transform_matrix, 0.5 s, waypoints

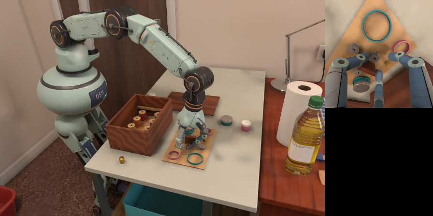R 588 -230 835, -17 -3 -98, -96 -20 18, 47, tips 0 -31 147, 27 16 146, -27 16 146. Base. Camera 794 -931 1426, -33 79 -52, 94 34 -7
matrix: 0.206 -0.963 -0.173 0.588 -0.979 -0.203 -0.031 -0.230 -0.005 0.176 -0.984 0.835; gripper: 0.047; thumb: 0.000 -0.031 0.147; index: 0.027 0.016 0.146; middle: -0.027 0.016 0.146
base: 0.000 0.000 0.000

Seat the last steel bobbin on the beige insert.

matrix: 0.216 -0.961 -0.170 0.576 -0.976 -0.214 -0.033 -0.232 -0.005 0.174 -0.985 0.830; thumb: 0.000 -0.032 0.147; index: 0.028 0.016 0.146
